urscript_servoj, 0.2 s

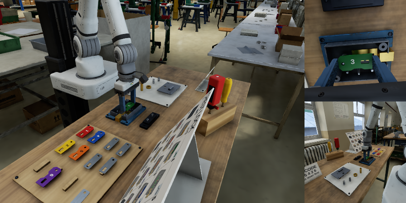R joints 23 21 132 0 28 -22, 414 -146 38, 0 0 -100, -1 -100 0, 64. Torso joints 508. Base. Camera 843 -729 490, -40 75 -52, 87 48 2
servoj([0.3936, 0.3593, 2.2983, 0.0033, 0.4800, -0.3879])
rq_move(106)
set_torso([0.508])
set_base([0.000, 0.000, 0.0000])

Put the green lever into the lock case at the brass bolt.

servoj([0.3960, 0.3738, 2.3017, 0.0033, 0.4619, -0.3902])
rq_move(125)
